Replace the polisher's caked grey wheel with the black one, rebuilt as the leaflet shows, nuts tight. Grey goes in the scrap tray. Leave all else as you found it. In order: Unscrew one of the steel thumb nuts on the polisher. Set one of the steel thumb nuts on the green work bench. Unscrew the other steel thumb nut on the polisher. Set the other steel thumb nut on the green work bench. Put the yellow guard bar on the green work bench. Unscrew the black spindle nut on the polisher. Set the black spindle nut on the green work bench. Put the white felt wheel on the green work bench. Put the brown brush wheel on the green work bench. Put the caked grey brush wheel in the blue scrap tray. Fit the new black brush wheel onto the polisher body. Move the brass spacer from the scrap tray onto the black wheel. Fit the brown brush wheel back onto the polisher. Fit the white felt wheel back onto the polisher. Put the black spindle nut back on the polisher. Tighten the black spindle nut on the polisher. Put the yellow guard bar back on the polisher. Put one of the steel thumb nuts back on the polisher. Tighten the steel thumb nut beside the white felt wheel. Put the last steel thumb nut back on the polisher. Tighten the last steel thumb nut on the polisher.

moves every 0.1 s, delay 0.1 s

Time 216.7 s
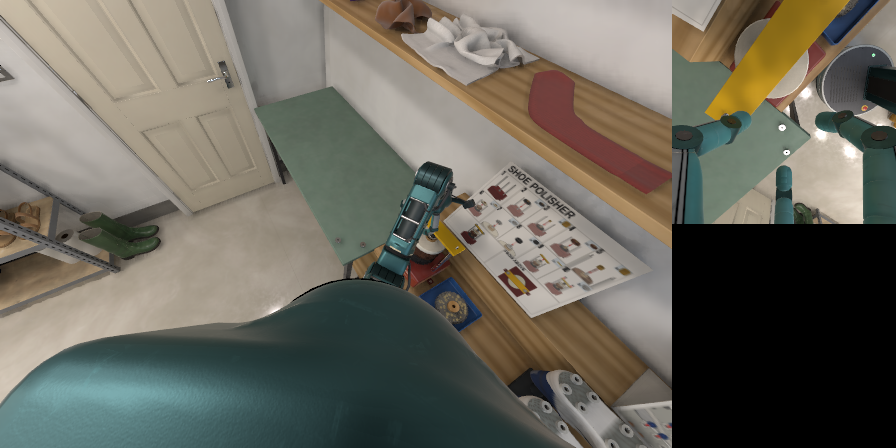C559 R563653346500600500427500432074t500454653i539522652m461522653e526634286

R466536515500490500500
R471541515500490500500
R474545514500491501500
R476546513501492501500
R478547512501493500500
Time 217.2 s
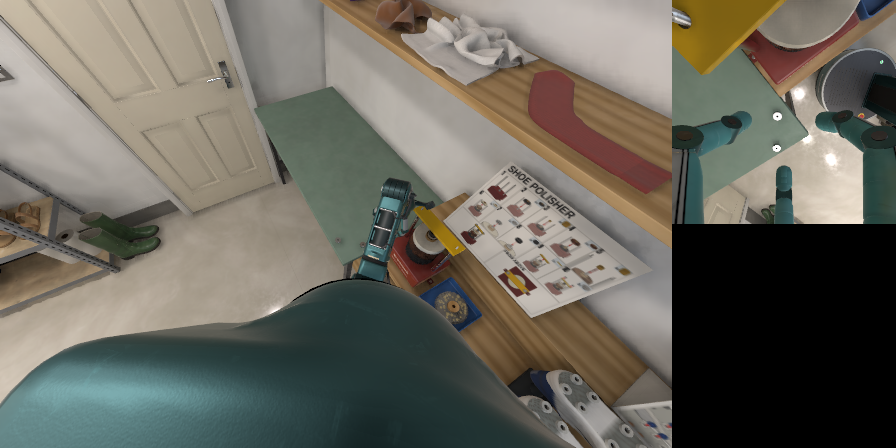C559 R548674353500600500439499421074t500454653i539522652m461522653e517639281

R479548511501493500500
R480548510501494500500
R480548509501495500500
R480548507501495500500
R481548506501496500500
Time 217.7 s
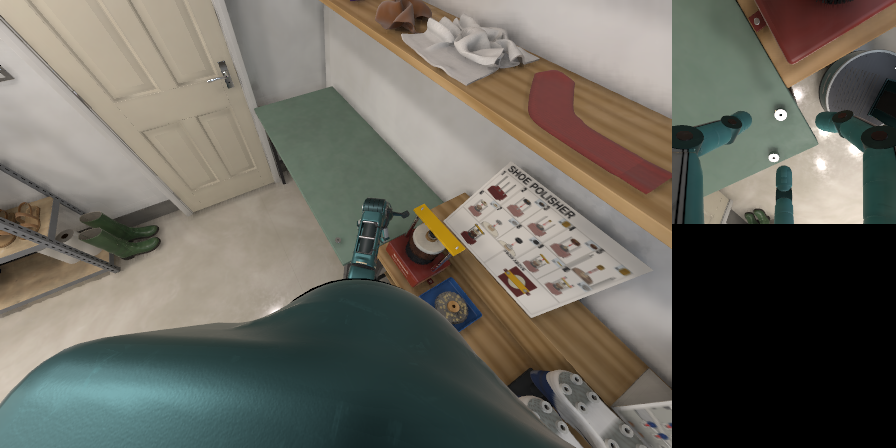C559 R537700358500600500448500414074t500454653i539522652m461522653e513640279

R484548504501497500500
R488546503501498500500
R493538501
R497526501
R499513501
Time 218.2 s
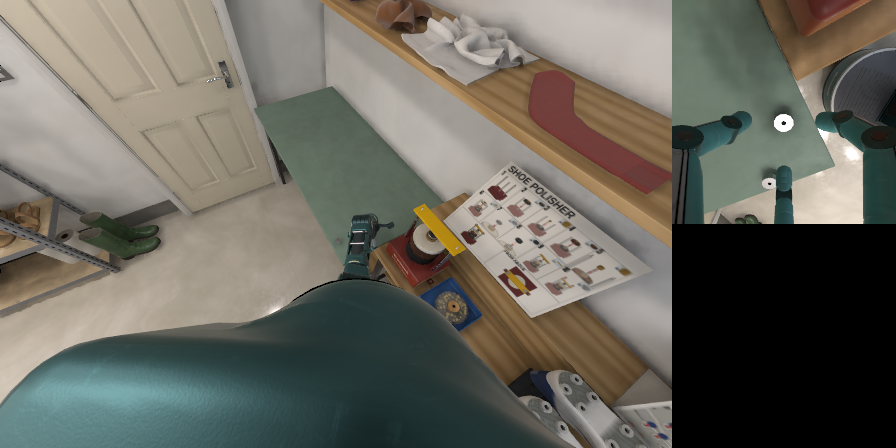C559 R531720359500600500451500413074t500454653i539522652m461522653e512638284

hold
hold
hold
R501507499t500503500i498499500m503499500
R502513500t500509500i493496500m507496500
R502512500t500512500i490494500m511494500
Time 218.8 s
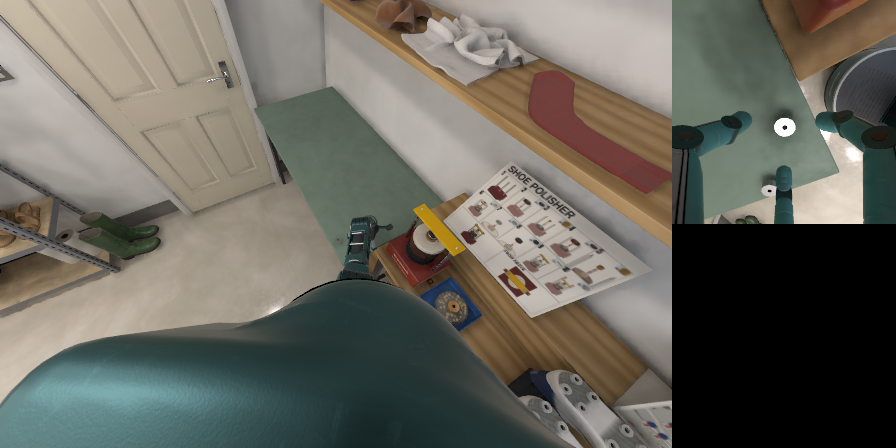C559 R532723360500600500451500413073t500455653i539522652m462522653e512638285

R501508500t500513500i490494500m511494500
R500506500t500512500i490494500m511494500
R500505500t500504499i497498499m504498499
R500505500t500509497i489494497m511494496
R500505500t500502500i497498500m502499500
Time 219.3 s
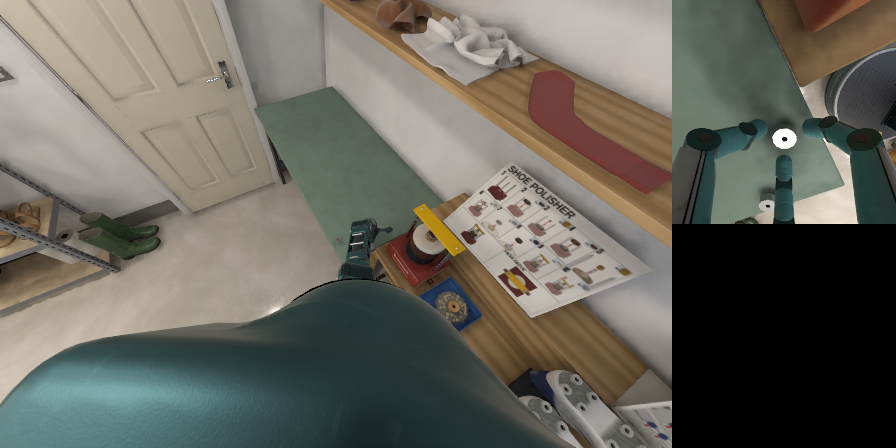C559 R532727359500600500451500413041t500472653i526515652m475514653e513636288

R500505500t500504499i496498499m505497499
R500504500t500509497i490494496m511494496
Rt500499501i501501501m498501501
R500501500
Rt500494502i505503503m493504503
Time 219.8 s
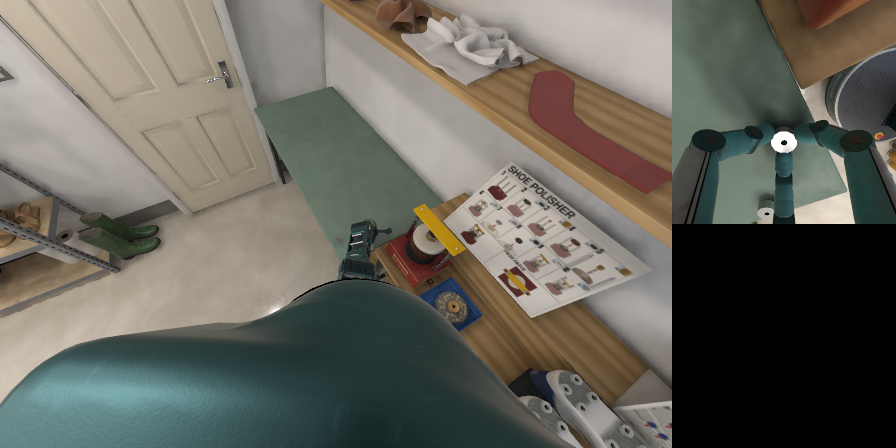C559 R532729359500600500451500413027t500478651i519511651m482510651e513634290

Rm497502501
Rt500503500i498499500m502499500
Rt500505500i495497500m505497500
Rt500505500
Rt500505500i496497500m504497500
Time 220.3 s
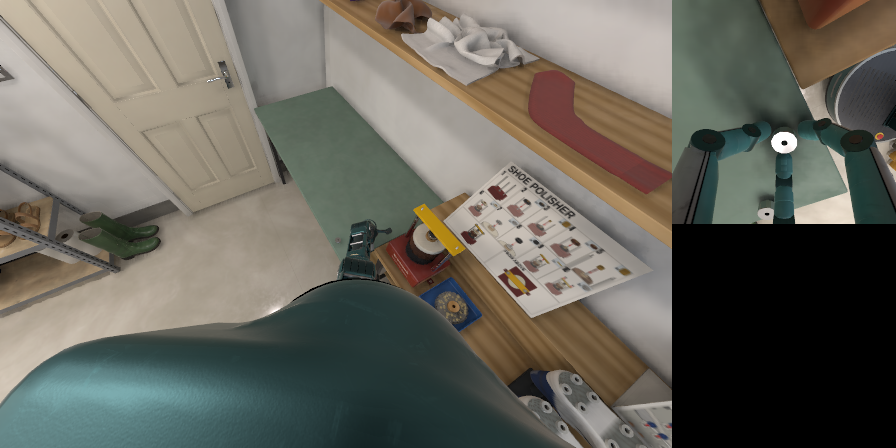C559 R532729359500600500451500413029t500478652i520511653m480511653e513634291

Rt500505500i495497500m505497500
Rt500501500i499500500m505497500
Rt500503498i496498498m504498498
Rt500509496i489494494m510494494
Rt500514494i483490491m515491491
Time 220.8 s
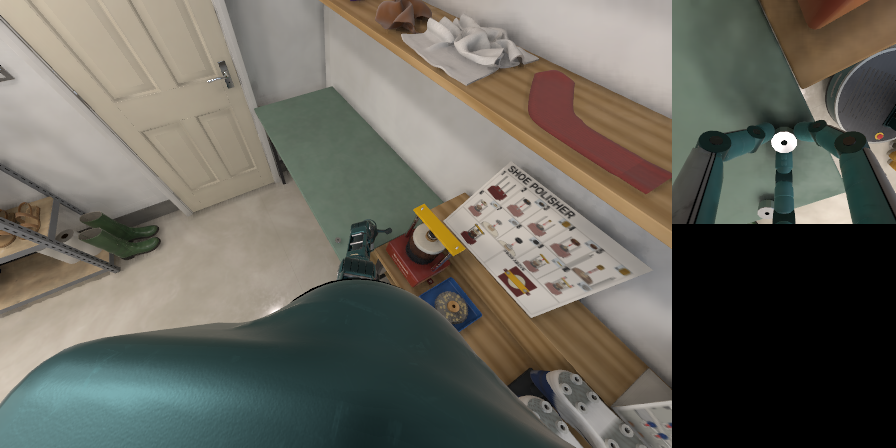C559 R532729359500600500451500413023t500480653i518510653m484509653e513634291

Rt500511495i487492493m512493493
R500497500
R500485500t500510496
R500471500
R501457498
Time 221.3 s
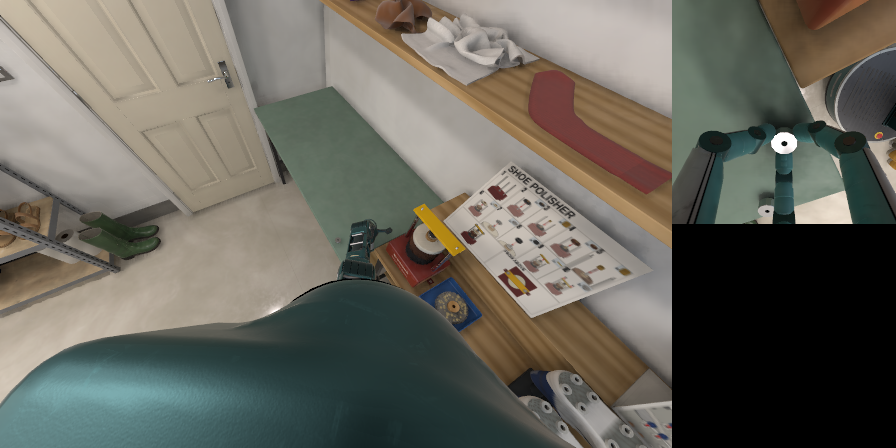C559 R532726359500600500451500413021t500481652i517510652m484509652e512637285

R502450496t500511495i486491493m513492493
R504447495499501500500t500513494i484490491m515491492
R506447495499502500500t500514493i482489490m516490491
R509448496i482489490
R512449496500502500500i483489490
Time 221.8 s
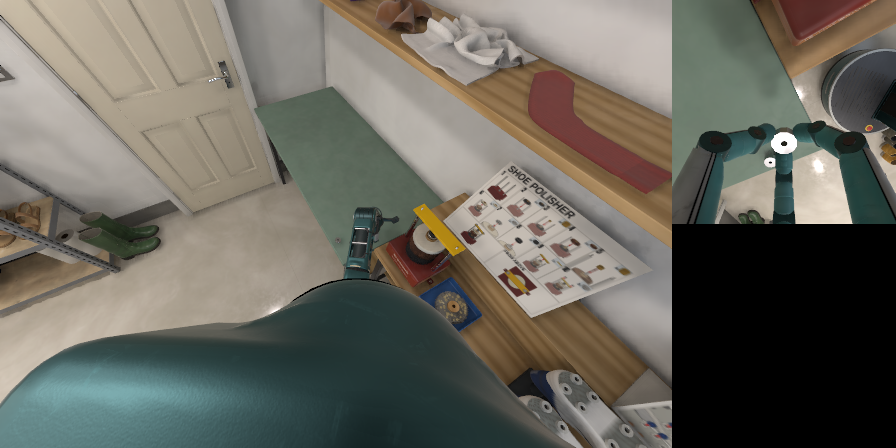C559 R533702358500600501450501413021t500481652i517510652m484509652e511641278

R516449497499503500500
R519449498499503500500
R524451500499503500500
R527453502499503500500
R530455503500503500500
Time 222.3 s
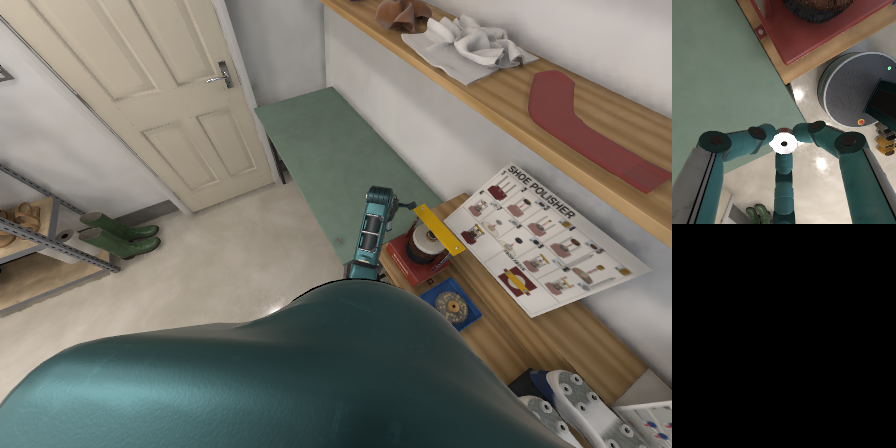C559 R542676356500600501446501416021t500482652i517510652m484509652e515639280

R533458504500504500500
R536461505499504500500
R539464507499504500500
R542469509500504500500
R544476510500505500500
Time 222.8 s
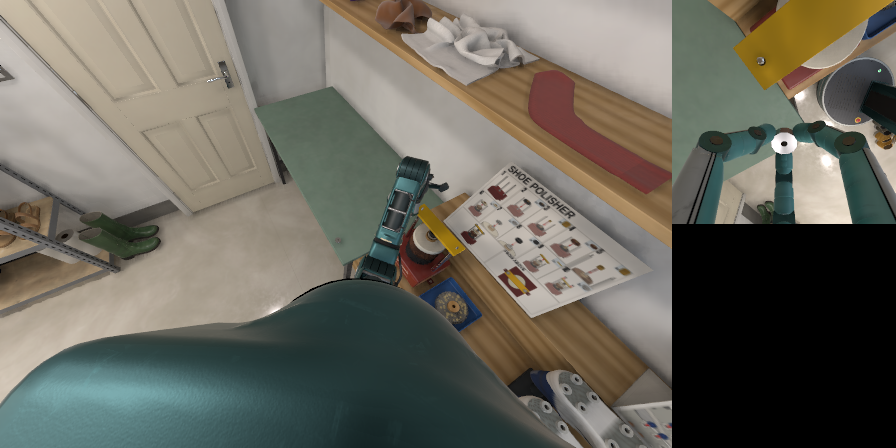C559 R561654359500600500440500420021t500482652i517510652m484509652e529628294

R542491509500505500500
R535505507500505499500
R519516503500504499500
R503518499
R496513498
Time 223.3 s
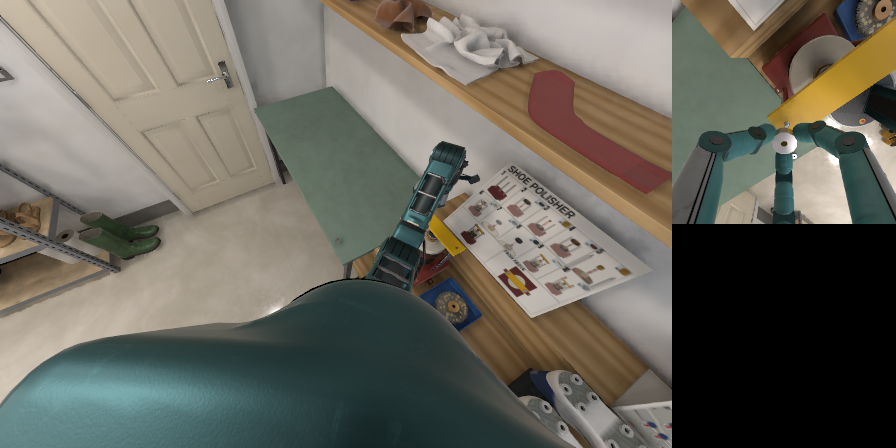C559 R577653362500600499434499425021t500482652i517510652m484509652e535623297

R497505499
hold
R500500500500501500500
hold
hold
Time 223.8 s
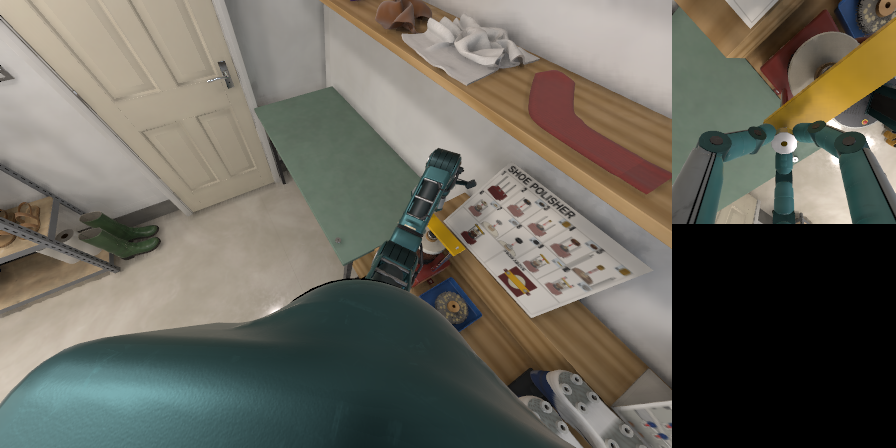C559 R577656362500600500434500425021t500482652i517510652m484509652e535624296

R500503500
R499506500
R500507499
R500507499500503500500
R500505499500519500500
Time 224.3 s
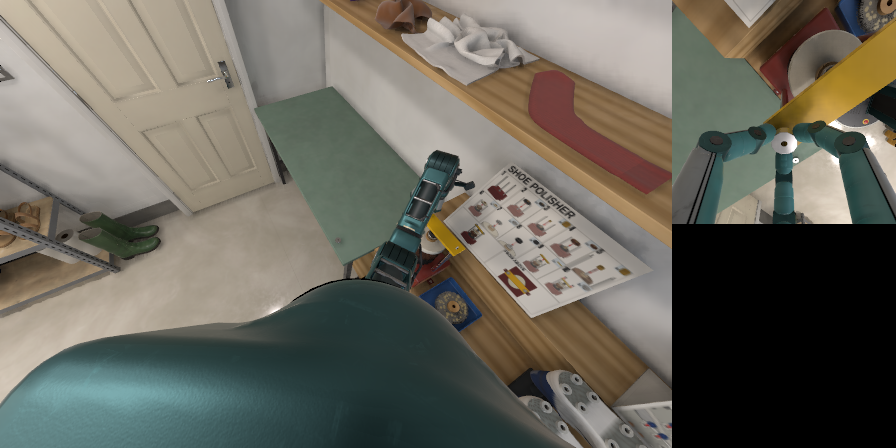C559 R577658362500600500433500425020t500482652i517510652m484509652e534625295

R500503500500538500500
R500500500500548500500
R500500500500549500500
R500500501500549500500
R500500501500550500500
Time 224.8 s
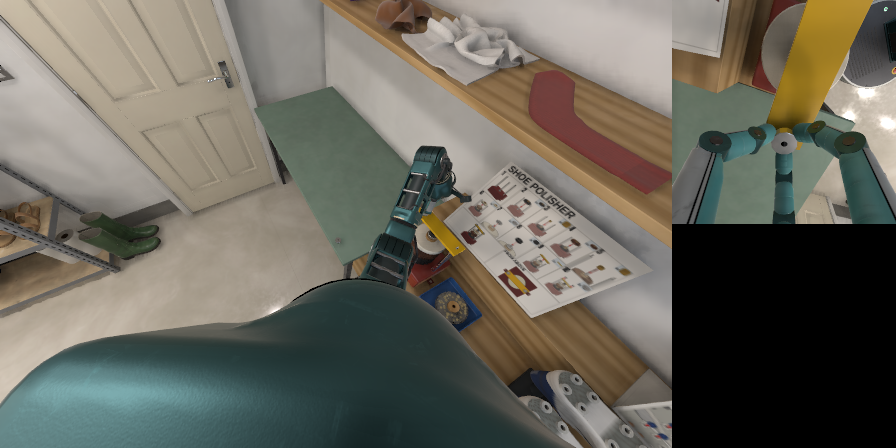C559 R577659361500600500401500486020t500482652i516510652m484509652e532619303

R500500501500550500500
R500500501500549500500
R500500501500545500500
R500500501500541500500
R500499500500532500500
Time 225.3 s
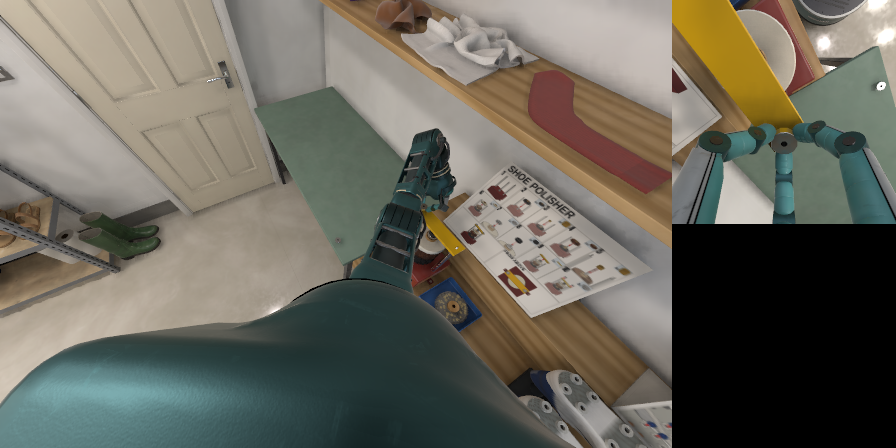C559 R577659362500600501425500566020t500481652i516510652m484509652e537601314

R500496500500517500500i483489491
R500495501i483489490
Ri483489490
Ri483489490
Ri483488490
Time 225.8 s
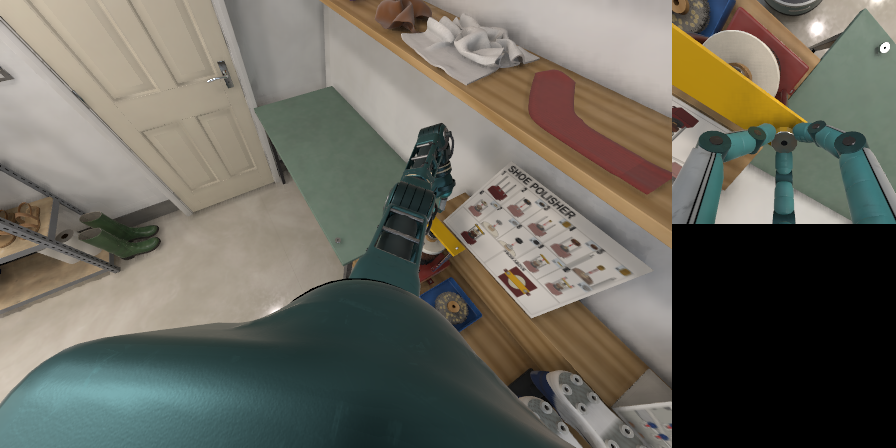C560 R577658361500600500441500581021t500481652i517510652m485509652e538596315

Ri483488490
R500497500t500508497i490493495m509495495
R500498500500500500500t500501500i499499500m501500500
Rt500499500i501500500m499500500
R500497500t500499500i501501500m499501500
R500495500500496500500t500499499i501501499m498501499
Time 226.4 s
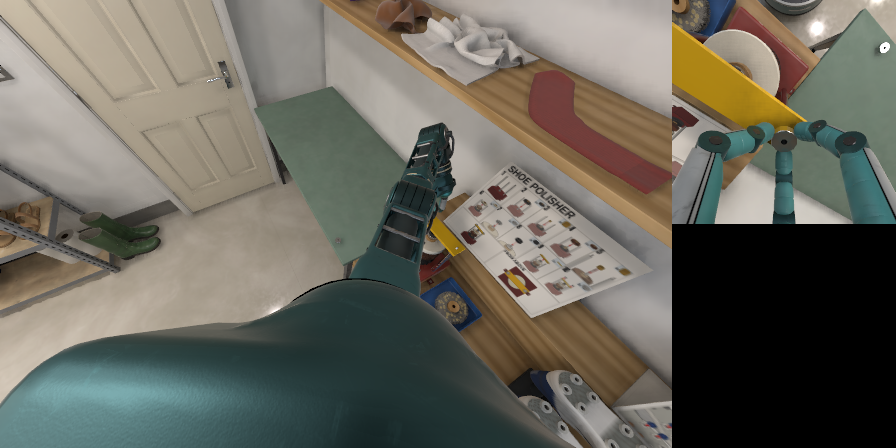C559 R577658361500600500441500580024t500479653i518511653m483510653e538595316

R500491500500489500500t500498499i501501499
R499490499500487500500m498501500
R499494499500492500500t500499500
Rm498501500
hold
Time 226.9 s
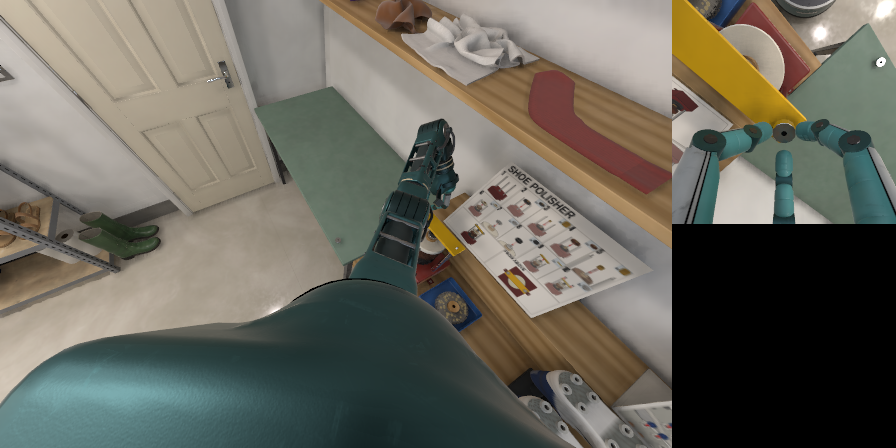C559 R577654362500600501430500571029t500477652i520511652m481511652e537601314

Rt500499500m499501500
hold
R500500500500499500500t500502500i499499500m501500500
R502500499499494500500t500504500i496498500m503498500
R504500499499487500500t500504500
R506500499500483500500t500504500i496498500m503498500
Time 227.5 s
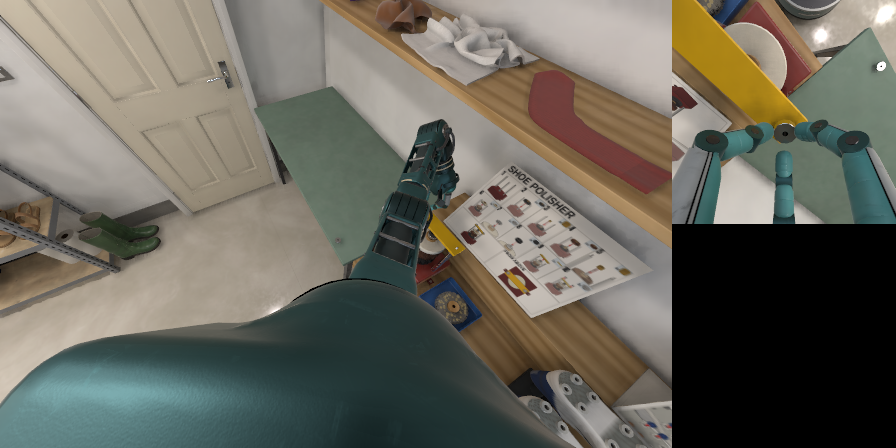C559 R578654361500600499424500565024t500480652i517510652m482510652e537602313

R506500500500483500500t500504500i496498500m503498500
R506500500500483500500t500504500i496498500m503498500
R506499500500483500500t500504500i496498500m503498500
R506500499500483500500t500504500i496498500m504498500
R506500499500483500500t500504500i496498500
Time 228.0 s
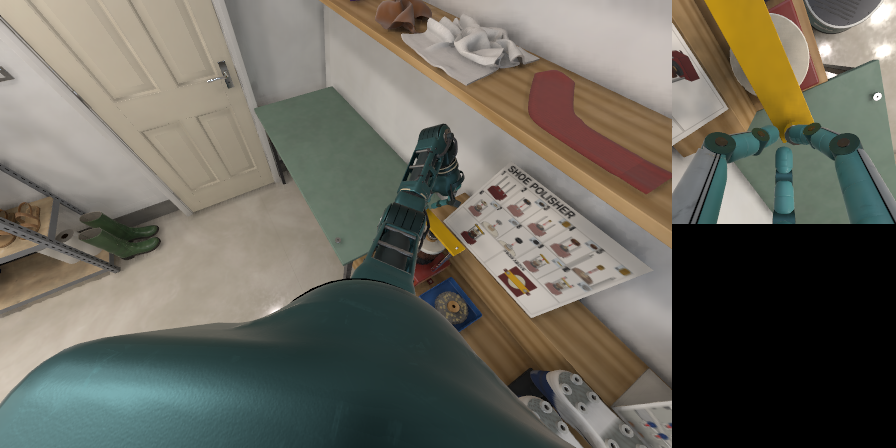C559 R581654361500600499408500538012t500486652i512507652m486508652e536608310

R506500499501483500500t500504500i496498500m504498500
R507500500501483500500t500504500i496497500m504498500
R506500500500482500500t500504500i496497500m504498500
R505501500500483499500t500504500i495497500m504498500
R502505500500489499500t500505500m504498500
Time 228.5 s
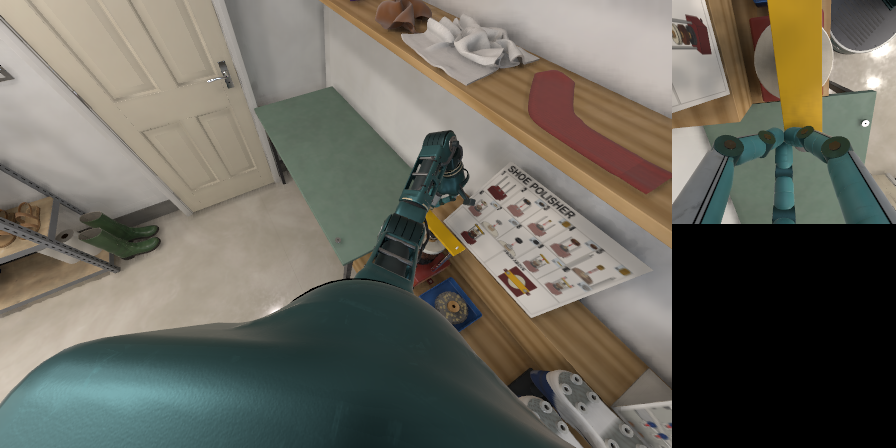C559 R584654361500600500400500508001t500492653i507504653m491505652e537613306

R499510499500496500500t500504500m504498500
R495509500t500503498i495497497m503498498
R493505500t500506497i492496496m506496497
R493501495
R493500489
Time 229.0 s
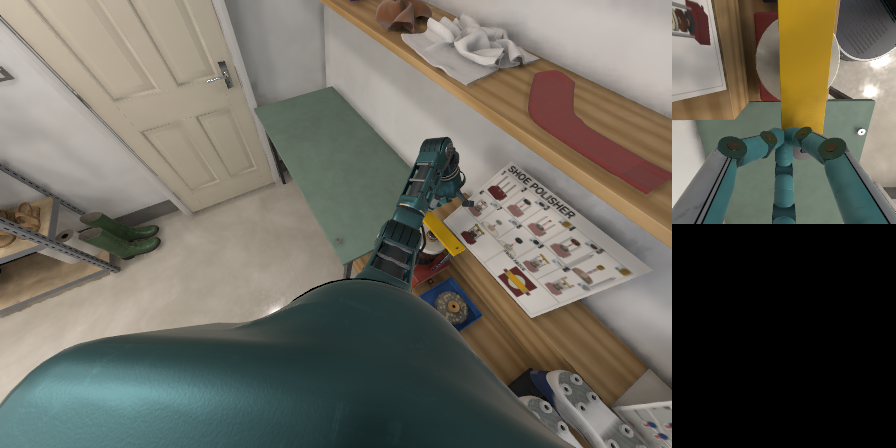C559 R582657360501600500400501505000t500493653i506504654m492504653e535616304

R489501487i493496496
R483501487
R478501492
R474503498t500505497i493496496
R477504507
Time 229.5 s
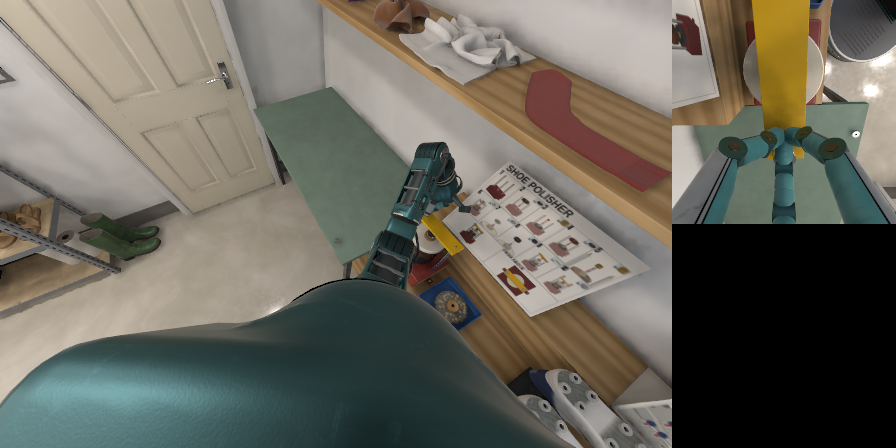C559 R577657357501600500400501505000t500492654i507504654m495503652e531621302

R482504514t500505497m502499498
R491502517i493496496
R497501518t500505497i492495495m505497496
R503501521t500508495i487493491m511494493
R508501522t500509494i484491489m514492491
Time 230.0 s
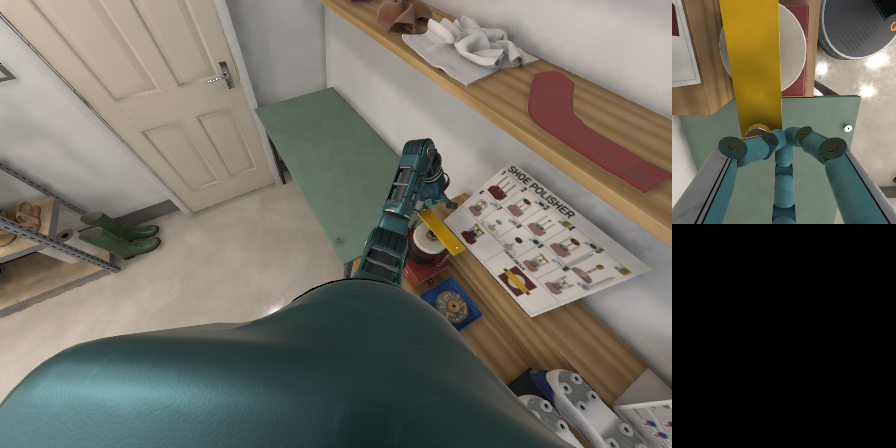C559 R571657362500600499400500505000t500495651i507504654m493504652e530618306

R514501519
R519502513t500506496i488493492m510494494
R521501504t500501499i495497497m503499499
R518500498t500501499i496498497
R518499492
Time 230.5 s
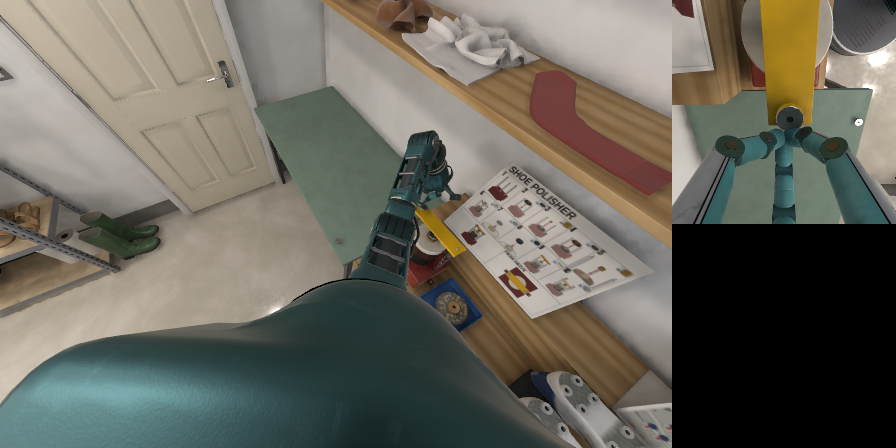C560 R577658367499600500400499504000t500492652i506503653m493504652e533612308

R520501485
R517503480m503498498
R511504478t500503498
R501504479t500503498i499500499
R493501483i498499499
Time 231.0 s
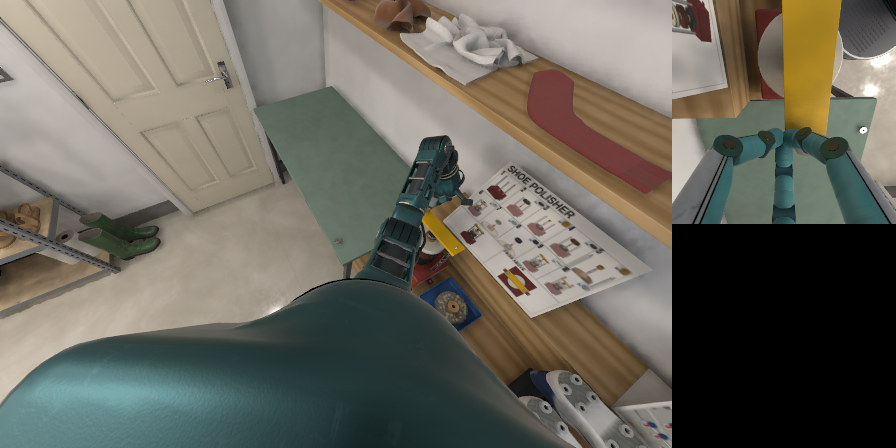C559 R582658361500600500400500505000t500492652i506503652m492505652e534614306

R487500488t500502499
R483502491
R480502495
R478503500
R479503507t500502499m499501501
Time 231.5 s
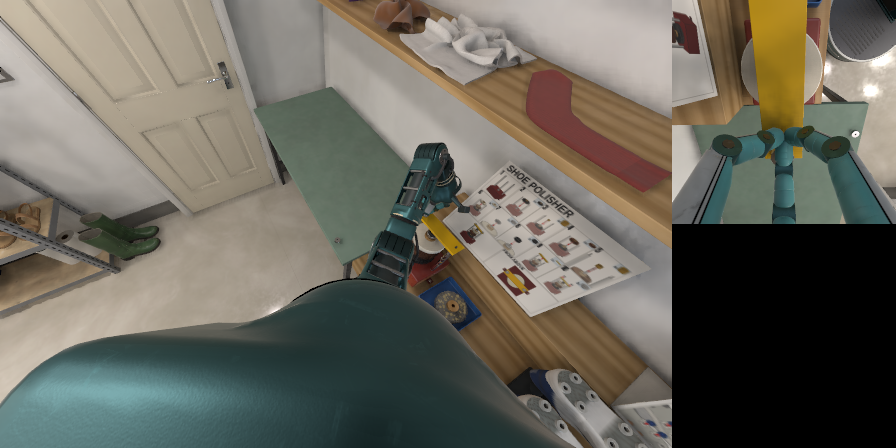C559 R577657356500600500400500505000t500491652i508505653m496503650e532620302

R483503513i496498498
R490502516
R496501517t500503498i495497497m503498498
R501501522t500506496i490494493m508495494
R507500525t500507496i487492491m511494492
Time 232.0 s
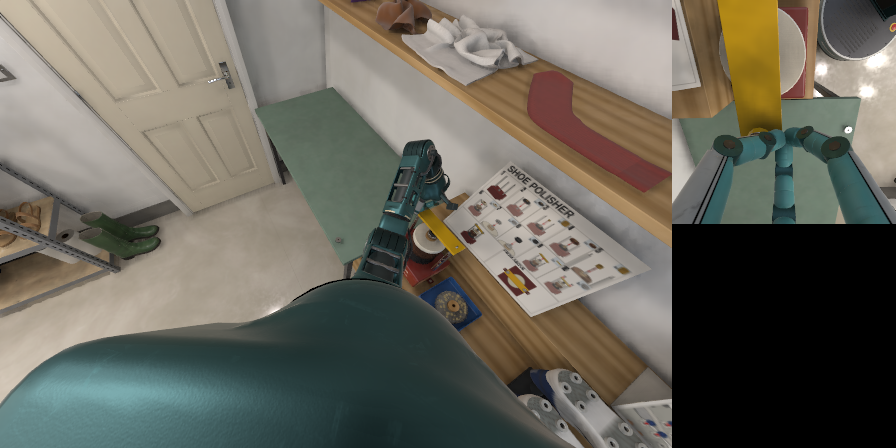C559 R571658360499600498400500505000t500494650i507504652m493504652e530620305

R513500523
R519501515t500503498i490494494m508495495
R522500505t500502498i492496495m506497496
R518499498t500498500i498499499m501500500
R517499491
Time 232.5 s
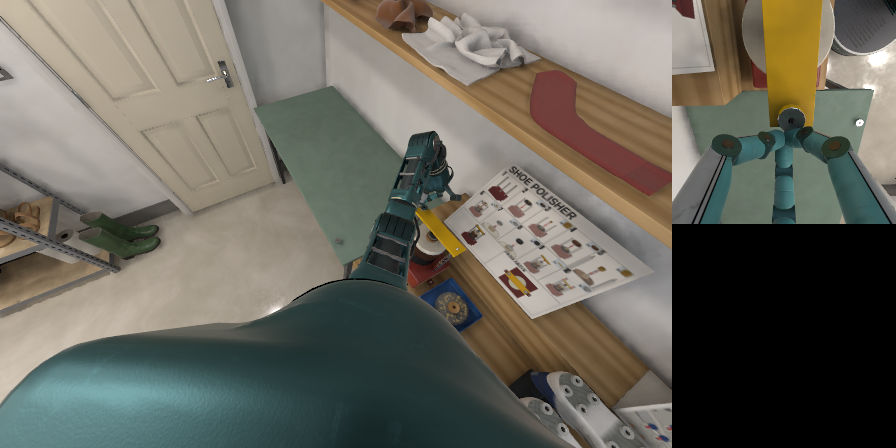C560 R577658367500600500400500504000t500492650i506503651m493504651e533611308

R516500487m501500500
R513501489i501500500
R508501495
R503496498
R499491499
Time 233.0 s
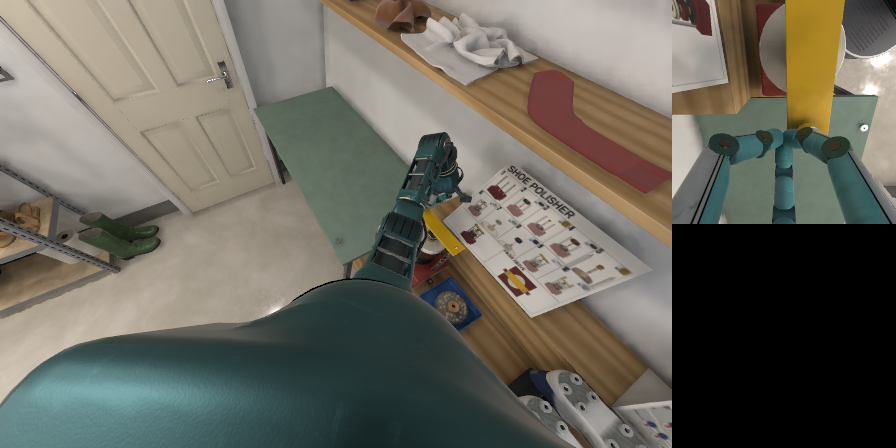C559 R582657365500600499400500505001t500491650i507504651m492505652e535611308

R498491500t500502499i497498498m503498498
R498496501t500493502i504502502m498501502
Rt500493502i503502502m498501502
Rt500495502
R501500499i500500501m502499500
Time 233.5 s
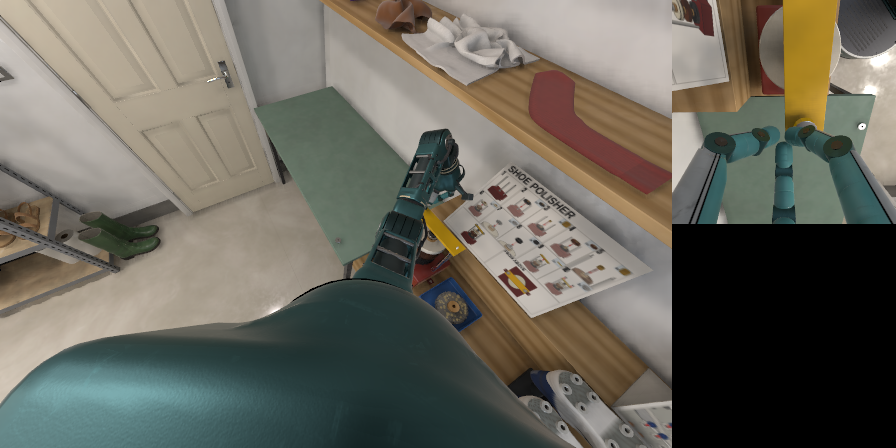C559 R582655365500600500400500505008t500485652i509505653m490506653e536611308

Ri498499500m503498499
Rt500502500i497498499m504498499
R499500500500497500500t500496500i508504499m492505499
R498500499500491500500t500491500i513508500m487508500
R496500497501486500500t500488500i515509500m485509500
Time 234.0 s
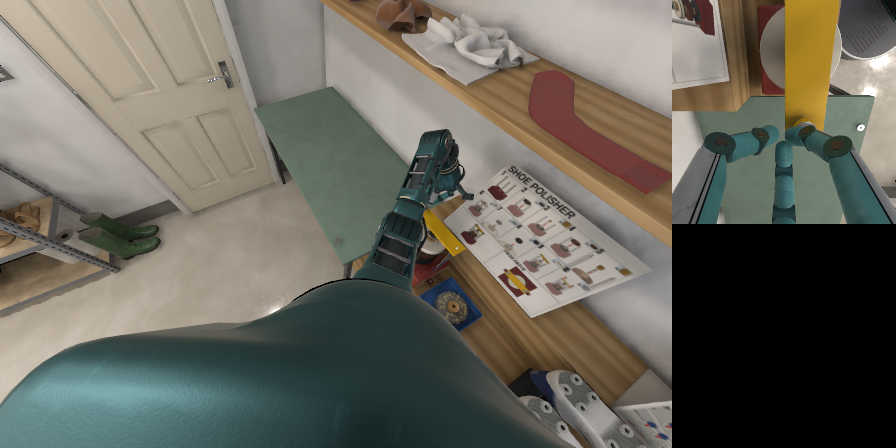C559 R582655364500600499400500499017t500481652i514508653m487508652e536612307

R495500496501484500500t500492500i510506500
R495501496500483500500i504503500m495503500
R495500497500483500500m499501500
R495500497500483500500
R495500497500483500500t500501500
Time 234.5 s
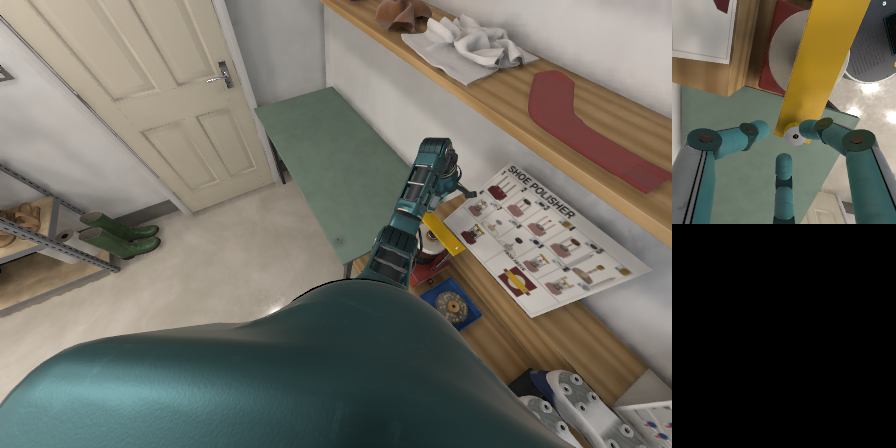C559 R579655363500600500405500470036t500473652i523513653m477513652e534619302

R495501496500483500500i499499500
R495501496500483500500
R496503497500483500500
R498506499500482500500
R499510499500481501500
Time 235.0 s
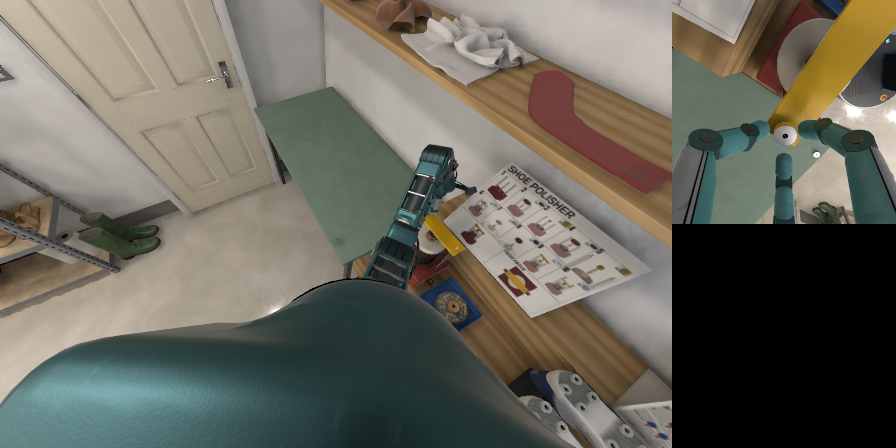C559 R577655361501600500417501444035t500474652i522513653m477513652e533623298

R500510500500481501500
R500507500500484500500
R500503500501491500500
R500501500
hold
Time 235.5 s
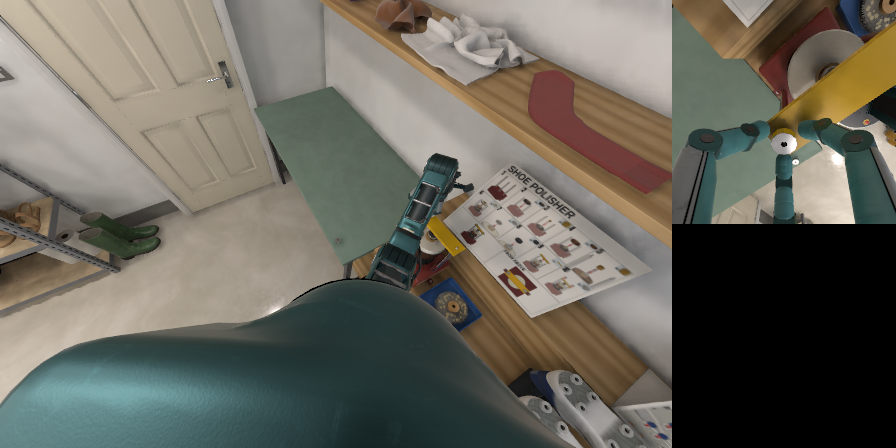C559 R577659361500600500434500425035t500474652i522513653m477513652e534625295

hold
hold
R500500500499500500500t500501500i498499500m501499500
R500500500499501500500t500504500i495497500m504497500
R499499500500503500500
R499500500500505500500t500504500i495497500m504497500
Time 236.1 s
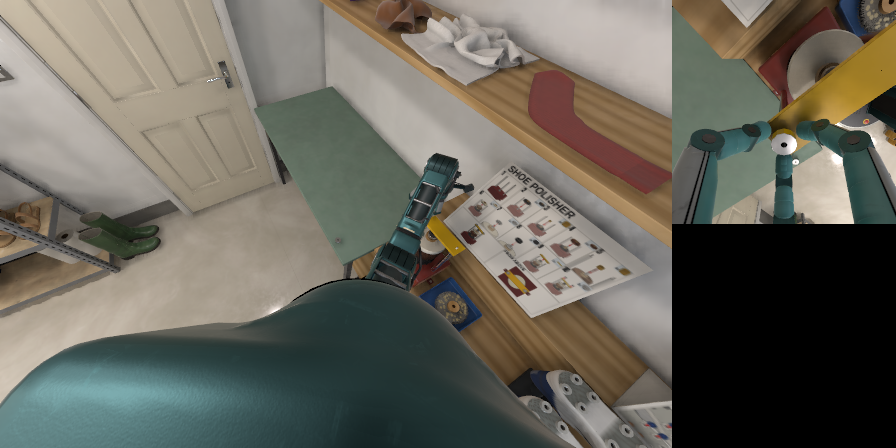C559 R577659361500600500433500426030t500477652i519511653m480512653e534625295

R500500500500506500500t500504501i495497500m504497500
R500500500500509500500t500504500i499500499m505497500
R500500500500522500500t500502499i495497497m504498498
R500501500499536500500t500506496i489494494m510494494
R500501501499544500500t500509495i486492493m513493492
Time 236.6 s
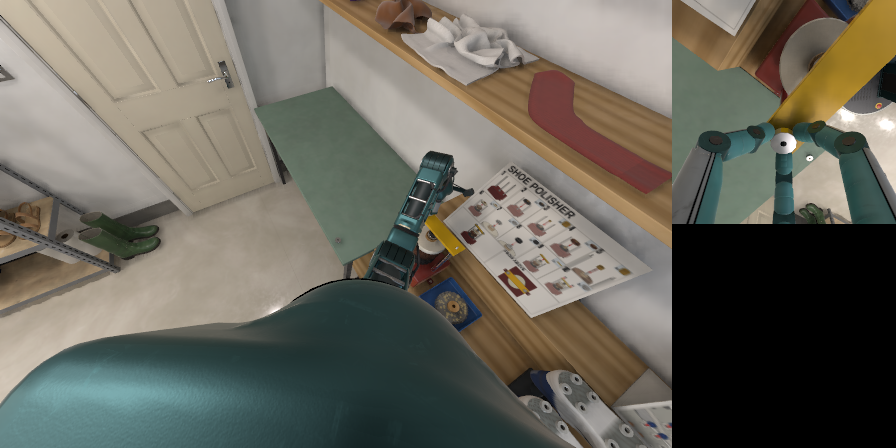C559 R577659361499600500413499452022t500480652i516509652m483510652e533623298

R500499501500546499500t500510495i486492493m513492493
R500499501500546499500t500510495i485491492m514492492
R501499501500546500500t500512495i483490491m516491492
R501499501500546500500m517490491
R501499501500543499500
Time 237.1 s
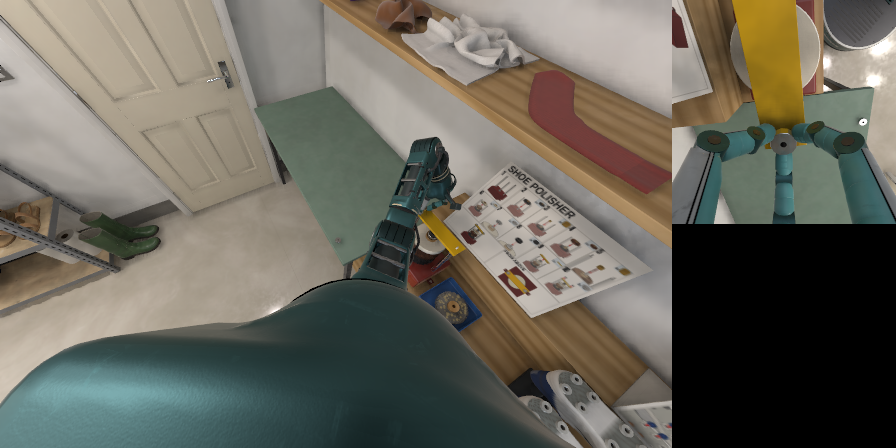C559 R577659361500600500405500531021t500481652i516509652m484509652e534613308

R501499500500528499500t500512494i482490490
R501499500500511500500
hold
hold
R501499500500515500500
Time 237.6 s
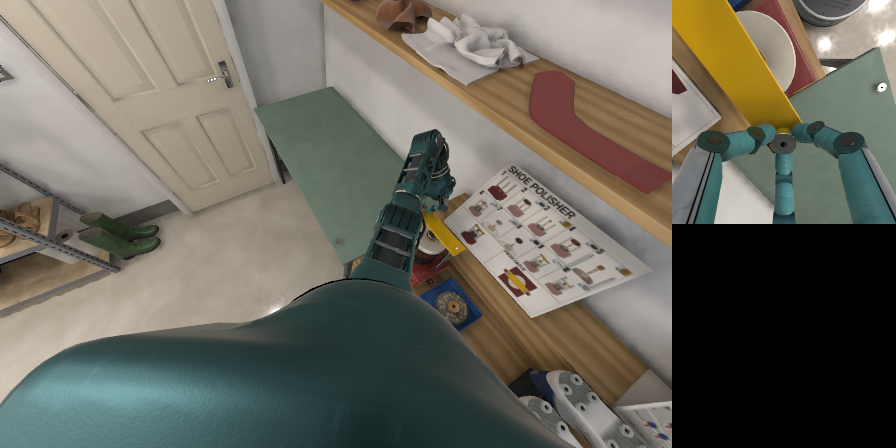C559 R577659361500600500416500554021t500481651i516509652m484509652e535607311

R501499501500530500500
R501499501500532500500
R501499500500518500500
hold
R501499500500501501500
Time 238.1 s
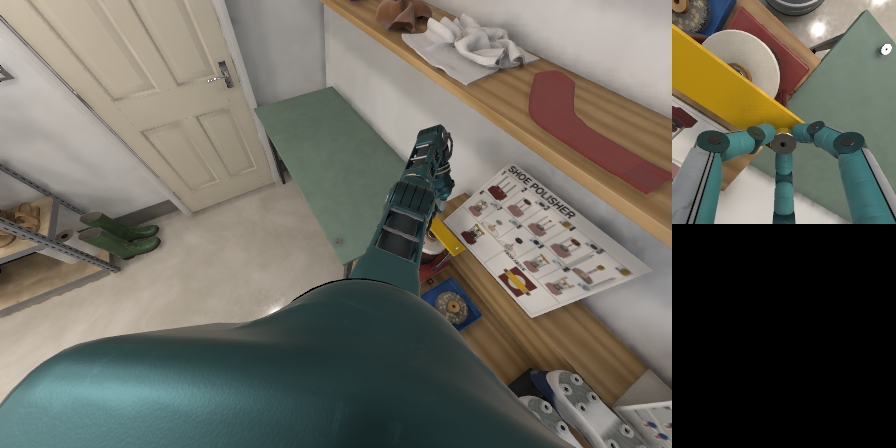C559 R577659361500600500440501580021t500481651i516509652m484509652e538595316

hold
hold
hold
R501499500500498500500t500507497i489493495m510494495
R501499500500497500500t500501499i498499499m502499499
R501499500500495499500t500499500i501500500m499500500
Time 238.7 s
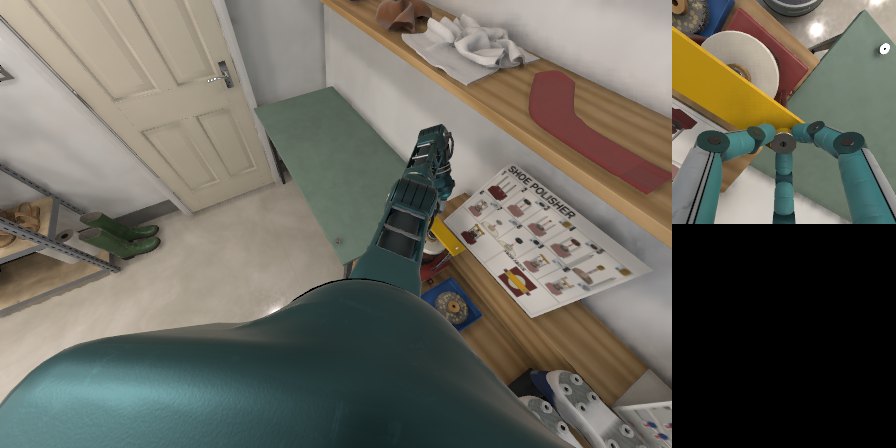C559 R577659361499600499440500580021t500481652i516509652m484509652e539594316

R501500500501491500500t500499500i501501500m499501500
R500500500501477500500t500498500i501500499m498501500
R500500500500462500500
R499501499499454500500
R500501499500452500500t500501500
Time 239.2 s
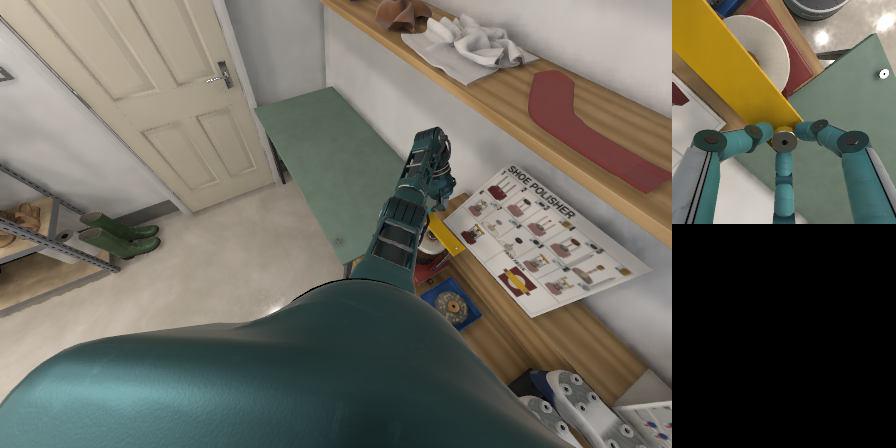C559 R577659361500600500413500550027t500478652i519511652m481511652e534610309

R500501499500452500500t500501500
R500500499500452500500
R500500500500453500500
R500500500501453500500t500499500i502501500m499501500
R500500499501452500500
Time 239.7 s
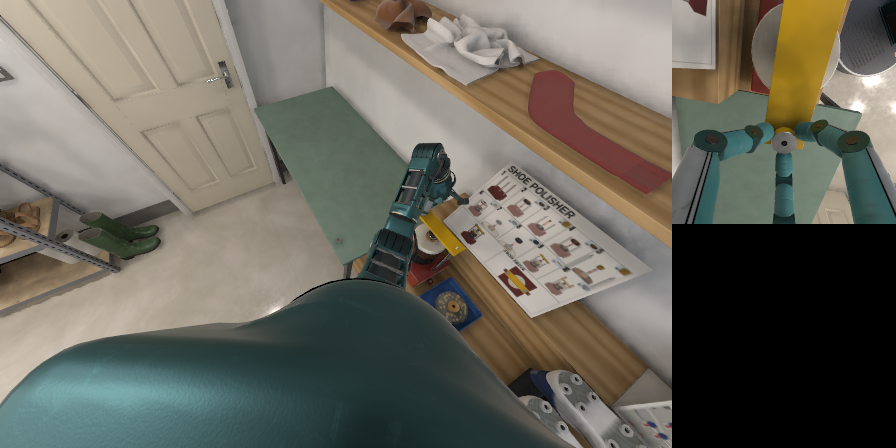C559 R577659361500600499403500476027t500479652i519511652m481511652e532621301

R501500499500455500500
R501500500500471500500t500499500
hold
Rt500499501
hold
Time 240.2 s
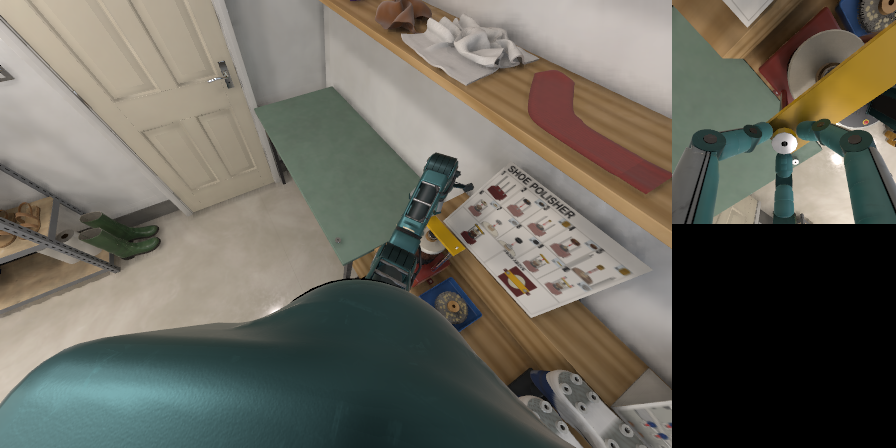C559 R577659362500600500434500425030t500477652i520512652m480512652e534625295

hold
hold
R500500499
hold
R500500499
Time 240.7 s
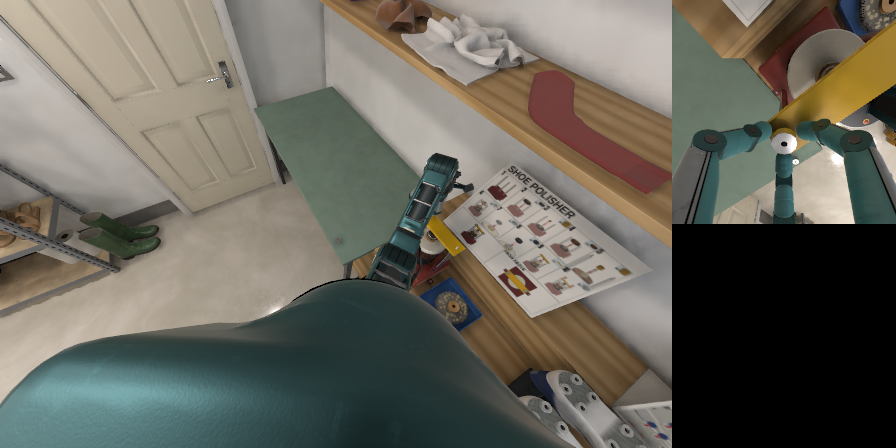C559 R577659361500600500433500425030t500477653i520512652m480512652e534625295

hold
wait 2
R500500500500502500500t500505500i496498500m504498500
R500500501500505500500
R500500501500506500500t500506500m504498500
R500500500500509500500t500500499i496498500m500500499
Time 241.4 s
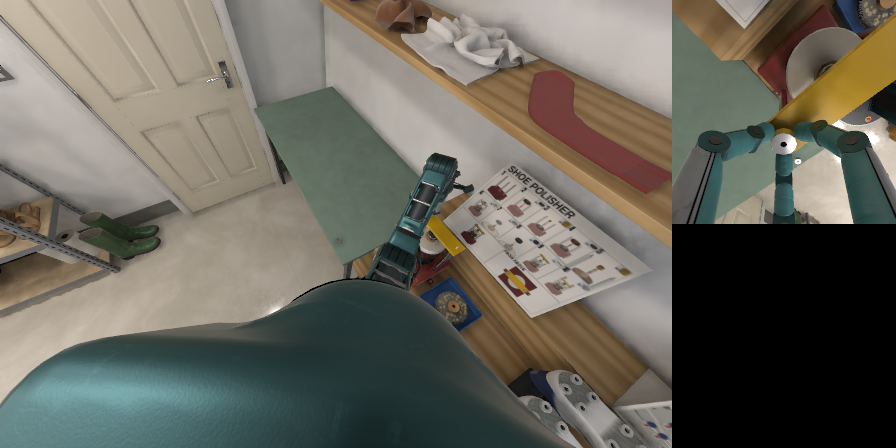C559 R577659361500600500429500429025t500480653i518510652m482511653e534625295

R499500499500522500500t500504498i496498498m505497498
R499501500500536500500t500509496i490494495m512493494
R499500501500544500500t500515493i485491491m518490490
R500500500500546500500t500515493i484491491m518490490
R500500500499546500500
